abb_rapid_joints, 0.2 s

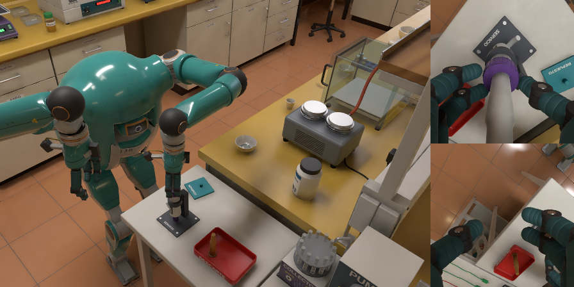R joints 145 91 -86 101 119 -109 -88, 441 -314 301, 0 0 -100, -68 73 0, 39, tips 0 -29 145, 12 28 146, -12 28 146. L joints 130 30 -75 82 -76 94 -144, 473 -78 161, -1 0 -100, -70 71 0, 33, tips 0 25 145, 12 -28 147, -12 -22 146. Torso joints 379. Base. Camera 1100 -540 968, -55 54 -64, 68 73 3
T_ROB_R: MoveAbsJ [145.3,91.1,-86.1,101.4,118.6,-108.9,-88.0], vmax, fine, tool0;
T_ROB_R: g_MoveTo 39.4;
T_ROB_R: Set_thumb [0.0,-28.9,145.4];
T_ROB_R: Set_index [11.5,27.7,146.3];
T_ROB_R: Set_middle [-11.5,27.6,146.4];
T_ROB_L: MoveAbsJ [129.7,29.9,-75.2,82.0,-75.5,93.8,-144.4], vmax, fine, tool0;
T_ROB_L: g_MoveTo 33.2;
T_ROB_L: Set_thumb [0.0,25.2,145.0];
T_ROB_L: Set_index [11.5,-28.4,146.8];
T_ROB_L: Set_middle [-11.5,-21.7,146.4];
Set_torso [379.1];
Set_base [0.0,0.0,0.0];

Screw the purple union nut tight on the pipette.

T_ROB_R: g_MoveTo 39.3;
T_ROB_R: Set_thumb [0.0,-29.0,145.3];
T_ROB_R: Set_index [11.5,28.1,146.3];
T_ROB_R: Set_middle [-11.5,27.2,146.4];
T_ROB_L: MoveAbsJ [132.7,29.9,-73.6,79.2,-73.2,97.0,-142.8], vmax, fine, tool0;
T_ROB_L: g_MoveTo 53.3;
T_ROB_L: Set_thumb [0.0,36.2,145.0];
T_ROB_L: Set_index [11.5,-36.9,146.8];
T_ROB_L: Set_middle [-11.5,-35.9,146.3];
Set_base [-0.1,0.1,0.0];
